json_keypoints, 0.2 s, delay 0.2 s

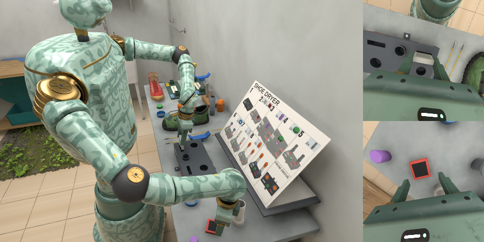R 509 -304 45, -10 3 -99, 21 98 1, 74. L 348 52 122, -19 -6 -98, -31 95 0, 49. Base. Camera 443 -743 772, -9 82 -57, 100 8 -5
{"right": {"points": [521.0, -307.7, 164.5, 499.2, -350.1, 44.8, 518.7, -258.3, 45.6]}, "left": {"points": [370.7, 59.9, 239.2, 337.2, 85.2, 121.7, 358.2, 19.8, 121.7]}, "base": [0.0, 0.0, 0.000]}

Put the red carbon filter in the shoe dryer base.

{"right": {"points": [516.9, -311.8, 141.3, 495.4, -354.3, 21.6, 514.2, -262.3, 22.4]}, "left": {"points": [369.1, 62.8, 230.0, 337.2, 83.7, 112.5, 354.7, 27.4, 112.5]}}
